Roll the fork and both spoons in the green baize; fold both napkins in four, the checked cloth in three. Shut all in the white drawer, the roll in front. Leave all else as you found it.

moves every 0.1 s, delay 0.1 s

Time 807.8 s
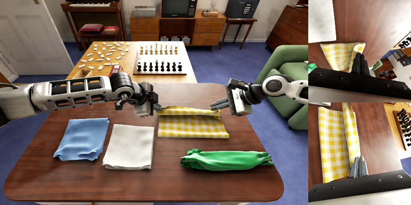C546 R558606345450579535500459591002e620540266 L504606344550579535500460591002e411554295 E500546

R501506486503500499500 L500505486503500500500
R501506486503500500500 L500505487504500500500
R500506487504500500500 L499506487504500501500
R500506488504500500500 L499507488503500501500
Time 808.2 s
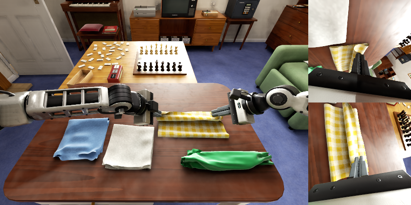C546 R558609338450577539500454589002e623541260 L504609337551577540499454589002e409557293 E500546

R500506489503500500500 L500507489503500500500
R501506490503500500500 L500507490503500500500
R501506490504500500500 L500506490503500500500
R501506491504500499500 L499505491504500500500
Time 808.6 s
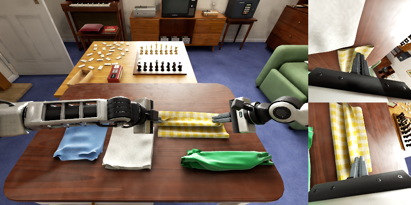C546 R558612333450575544500450586002e625541256 L504612332550575543500450587002e407560290 E500546

R500505491503500499500 L499505492504500500500
R500504493503500500500 L499504493503500501500
R501503494 L500503494502500501500
R501502496502500500500 L500502497502500500500
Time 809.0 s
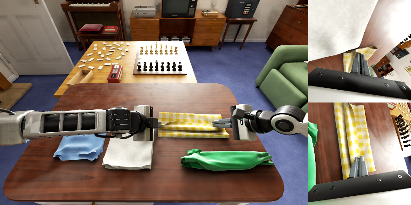C546 R558614330450573547500445584002e626541254 L504614329550573547500446584002e407563288 E500546

R500501498 L500502498
L499501499501499500500
hold
hold
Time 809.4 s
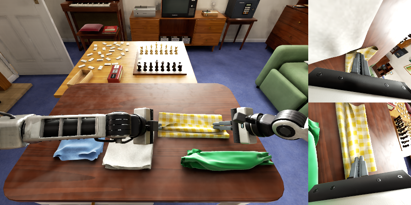C546 R558614329450572548500444583002e626541253 L504614328550572548499444583002e407565287 E500546

hold
R501500500500500500513 L500500500500500500513
L500499500
R501499500 L500499500
hold
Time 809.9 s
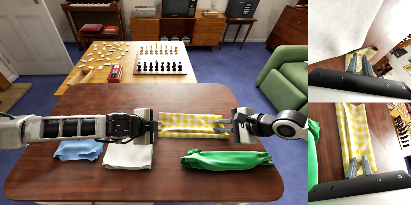C546 R558614329450572548500444583015e626541253 L504614328550572549499444583015e406565287 E500546

hold
R500499501 L500499501
R500498501 L500498501
hold
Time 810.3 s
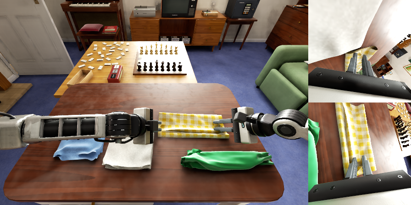C546 R558614329450572548500444583015e626541253 L504614328550571549499444583015e406564287 E500546

R501499500
hold
hold
hold
R500500499 L500500498
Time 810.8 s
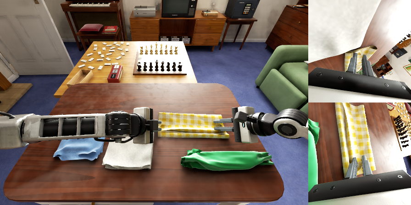C546 R558614329450572548500444583015e626541253 L504614328550571549499444583015e406564287 E500546

R501500497 L501499497
R502499494 L501499495
R502499492 L501499493
R502499490 L500499491
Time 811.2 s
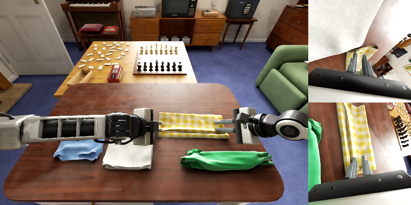C546 R559613327450572548500444583015e626540251 L504613326550572548499444583015e406564287 E500546

R502499490 L500499491
R503498490 L501499491
R503497490 L501498491
R503494491 L500495491
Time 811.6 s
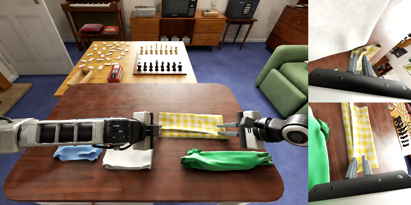C546 R560612323450572548500444583015e628538247 L505613322550571549499444583015e406566286 E500546

R503491491 L498492491e498494501
R503489492 L498490491e497493502
R503488492 L498489492e497495501
R504485494 L497486494
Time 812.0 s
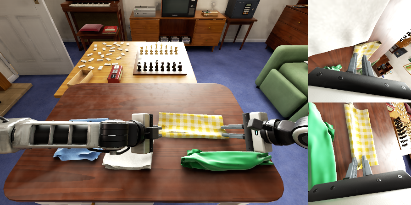C546 R561609319450572548500444583015e628537243 L504609319550571549499444583015e405564286 E500546

R504482495 L496481496
R504480497 L495479497
R505480498 L495480498
R504485499 L496484499
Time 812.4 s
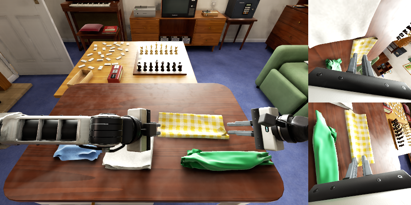C546 R563601317450572548500444583015e629534237 L502601317550571549499444583015e403561287 E500546

R502490500 L498490500
R501496500 L499495500
hold
R500500500
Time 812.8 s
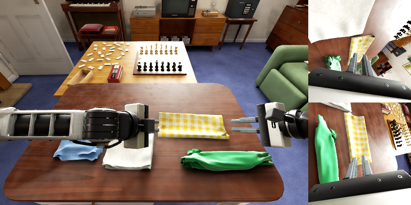C546 R564597317450572548500444583015e629532234 L501597317550571549499444583015e401558287 E500546

hold
R500500501500500500485
R500502503498500498500
R499504506495501497500
R499507510491502494500
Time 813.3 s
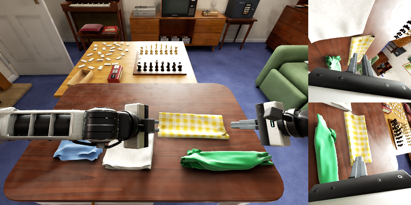C546 R564598319452575546499447585000e629533237 L501597317550571549499444583015e401558287 E500546

R499510513488503492500
R499512516486504491500
R499513517486504490500e490503543
R499512517485504490500e487503543
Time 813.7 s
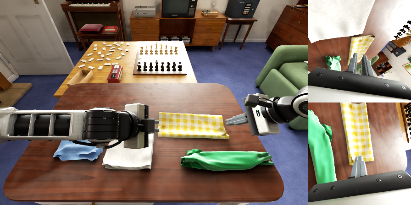C546 R564602324462586534498463593000e628536248 L501597317550572549499444583015e401558287 E500546

R500511517486504490500e485505540
R499513513487503491500e484505536
R499512510490502493500
R499514506494502496500
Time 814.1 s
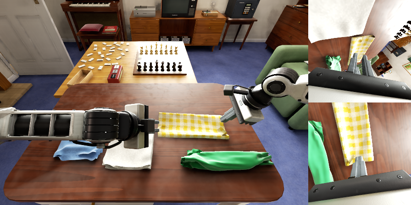C546 R563607330476596517499482598000e621538265 L501597317550572549499444583015e401558287 E500546

R499515502498501498500
R499515500
R499514499
R500510499500500500500
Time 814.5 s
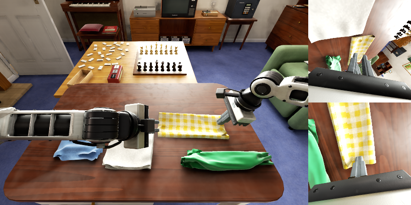C546 R563614331479597514500486599000e618540270 L501597317550571549499444583015e401558287 E500546

R500507500
hold
hold
hold
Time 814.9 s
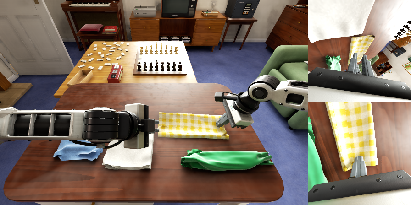C546 R563616331479597514499486599000e618541271 L501597317550571549499444583015e401558287 E500546

R500500498
R500500496
R500500494
R501499492
R501499490
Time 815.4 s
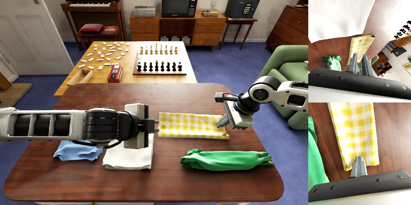C546 R563616329479597514500486599000e619541269 L501597317550571549499444583015e401558287 E500546

R500499490
R500499490
R501500490
R501500489
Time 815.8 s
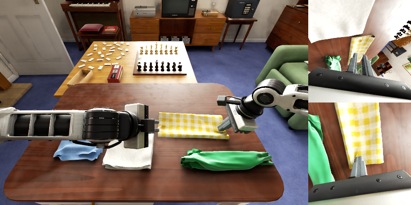C546 R563616325479597514500486599000e621540266 L501597317550571549499444583015e401558287 E500546

R501499490
R500499490
R500500490
R500501491
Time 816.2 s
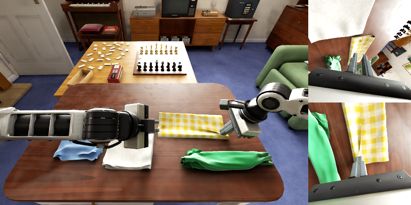C546 R563615321479597514500486599000e622540264 L501597317550571549499444583015e401558287 E500546

R500503493
R500504496
R500505497
R500504498
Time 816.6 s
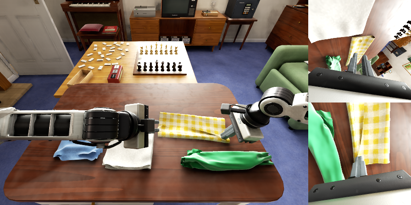C546 R563617318479597514499486599000e623540262 L501597317550571549499444583015e401558287 E500546

R500503499
hold
hold
hold
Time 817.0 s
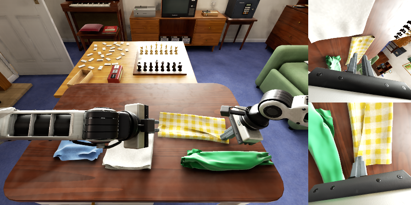C546 R563618318479597514500486599000e623540262 L501597317550571549499444583015e401558287 E500546

L503500501498499500485
L506501502495497500500
L510502503492494499500
L513503504489492498500
L516503505487491498500
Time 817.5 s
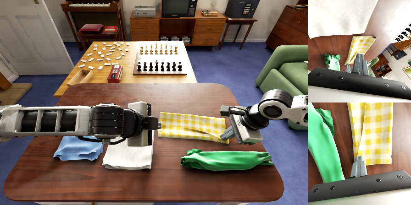C546 R563618318479597514500486599000e623540262 L505598318548575545493452587000e407559290 E500546

R500501500 L517504505486490498500
L518503504486490498500
L517503504486490498500
L517503505486490497500
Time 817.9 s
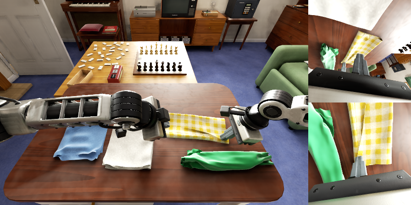C546 R563618318479597514500486599000e623540262 L512600320545582535479472594000e417561295 E500546

L518503504486490497500
R501501500 L518503504486490498500
L518503504486490498500
L517503504486490498500
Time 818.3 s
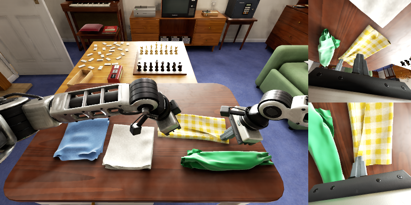C546 R563618318479597514499486599000e623541262 L520601322543587524464493593000e426563297 E500546

L517503504487490498500
R500501500 L519503504488491498500
L520504505489493498500
L522506505493495498500
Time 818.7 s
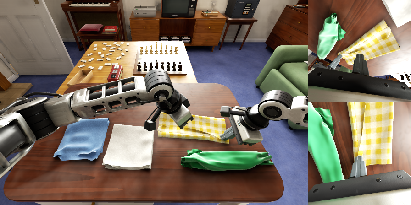C546 R563618318479597514499486599000e623541262 L528602323543589512451512586000e436564299 E500546

L524508505497497499500
L525508504
L525508505
L523509505
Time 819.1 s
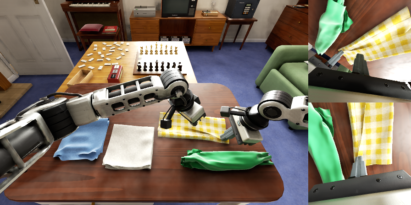C546 R563618318479597514500486599000e623541262 L538606325544589509448517584000e447564299 E500546

L520510503
L514511501
L508512500
L503512499
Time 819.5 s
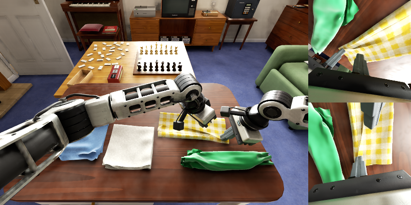C546 R563618318479597514500486599000e623541262 L545610327544589509448517584000e453565298 E500546

L501511499
L501508499
L501506500
L500503500
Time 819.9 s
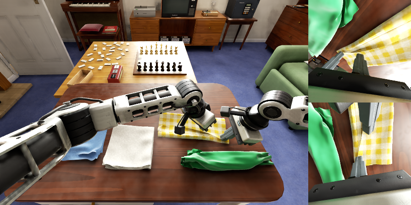C546 R563618318479597514499486599000e623541262 L546614326544589510448517584000e454567297 E500546

hold
hold
hold
L499500499
L499500497
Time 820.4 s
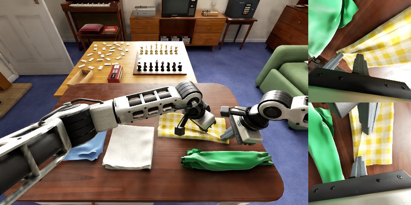C546 R563618318479597514499486599000e623541262 L546615326544589510448517584000e454567297 E500546

L499501495
L498501493
L497500492
L497500491
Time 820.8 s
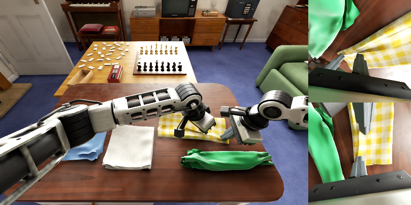C546 R563618318479597514499486599000e623541262 L545615324544589510448517584000e452568296 E500546

L498501491
L497501492
L496500494
L495500496
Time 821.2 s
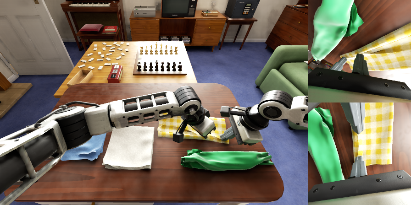C546 R563618318479597514500486599000e623541262 L544615320544589510448517584000e451569296 E500546

L493501497
L491501499
L490501500
L490501500
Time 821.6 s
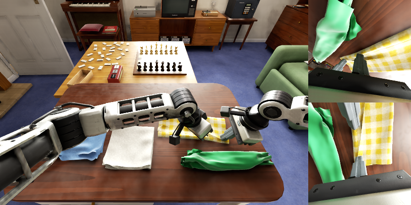C546 R563618318479597514499486599000e623541262 L541615319544589510448517584000e447569296 E500546

L489500500
L488500501
L488501501
L488501501
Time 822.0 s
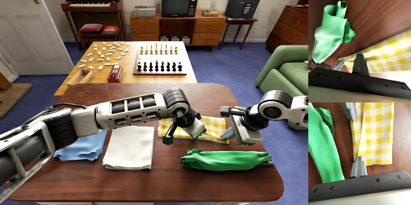C546 R563618318479597514499486599000e623541262 L536616319544589510448517584000e441570296 E500546

L488500501
L488500501
L488500501
L487500501
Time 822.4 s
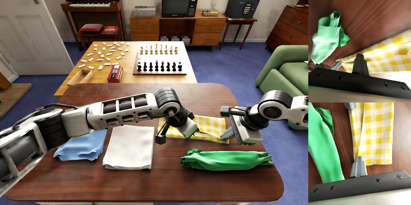C546 R563618318479597514499486599000e623541262 L531616320544589510448517584000e436570295 E500546

L488500501
L488500501
L488500501
L487501501
